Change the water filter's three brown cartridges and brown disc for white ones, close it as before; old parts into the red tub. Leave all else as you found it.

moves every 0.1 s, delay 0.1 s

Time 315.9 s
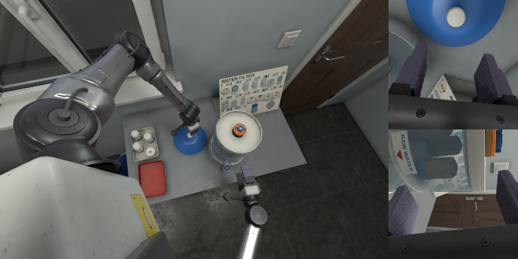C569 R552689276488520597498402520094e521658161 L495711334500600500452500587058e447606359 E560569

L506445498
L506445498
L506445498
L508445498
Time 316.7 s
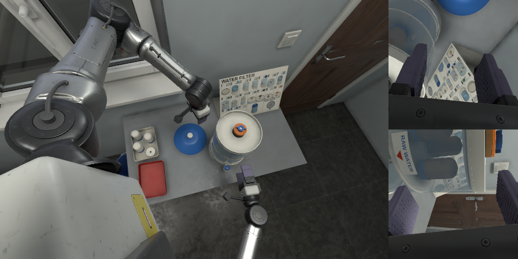C569 R552689276488520597498402520094e521658161 L506667331500600500451500587058e439585365 E560569

L550496486
L532499491
hold
L500500500
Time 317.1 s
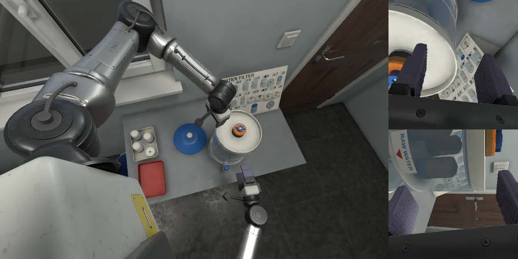C569 R552689276489520597497402520094e521658161 L523666326500600500451500587058e457588364 E560569

hold
L504500499
L522500494
L542499488
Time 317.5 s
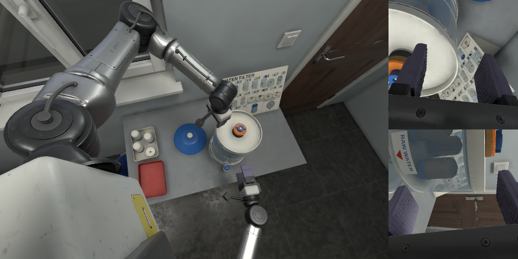C569 R552689276488520597498402520094e521658161 L524666326500600500451500587058e458588364 E560569

L554498485
L552498486e548504484
L541499489e538501486
L529499492
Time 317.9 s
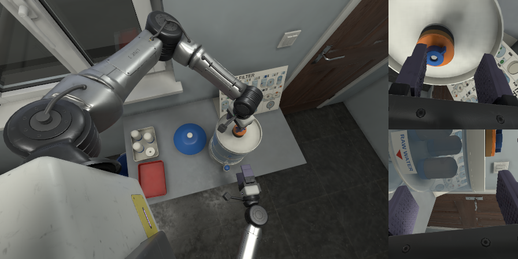C569 R552689276489520597497402520094e521658161 L546665320500600500451500587058e477591358 E560569

L514500496
L505500499
hold
hold
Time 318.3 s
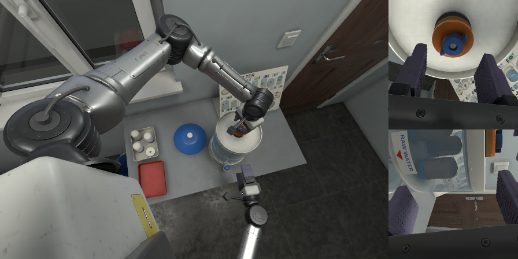C569 R552689276488520597498402520094e521658161 L551665318500600500451500587058e484591355 E560569

L499502500500507500500
L499505500500515500500
L500508500500525500500
L500511499500533500500
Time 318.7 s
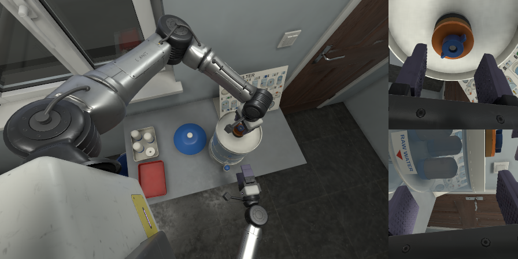C569 R552689276488520597498402520094e521658161 L551666318500600500465500594058e484591355 E560569

L500512499500536500500
L500513500500534500500e505498498
L500514500500523500500e505501497
L500514500500511500460
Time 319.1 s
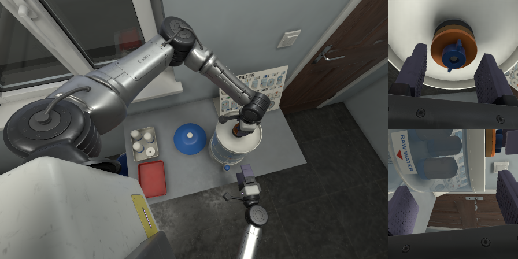C569 R552689276488520597497402520094e521658161 L551672318500600500515500599058e486592354 E560569

L500510500500504500460
L500503500500501500460
hold
hold
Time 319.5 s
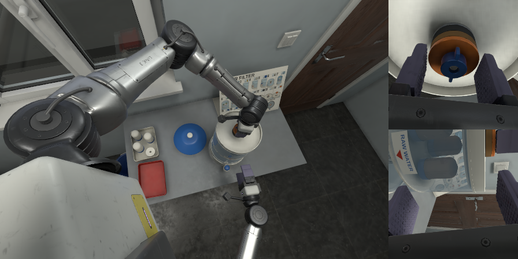C569 R552689276488520597498402520094e521658161 L551675318500600500520500598055e486593353 E560569

L500500500500500500465
hold
hold
hold
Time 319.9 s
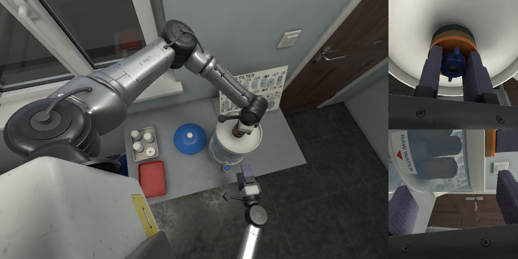C569 R552689276488520597498402520094e521658161 L551675318500600500520500598027e486593353 E560569

hold
L500499500
L500491500
L498482499
L491475494
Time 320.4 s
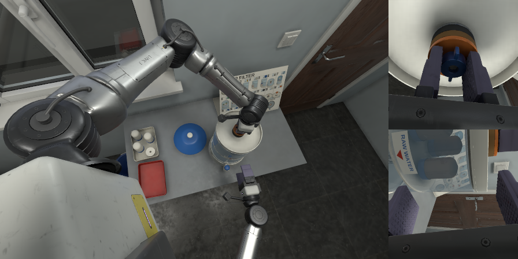C569 R552689276488520597498402520094e521658161 L551673318500600500520500598027e486593353 E560569

L480475487
L468483479
L459494473500500500500e483497508
L455500469
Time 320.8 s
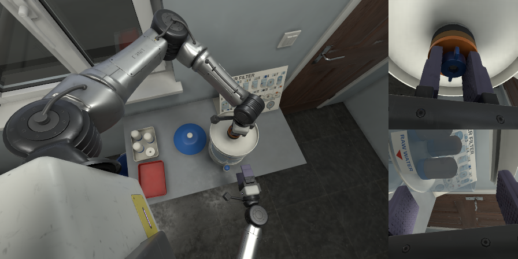C569 R552689276488520597497402520094e521658161 L541665311500600500520500598027e481589357 E560569

L455500469
L454499469
L455499469
L455500470e491510500
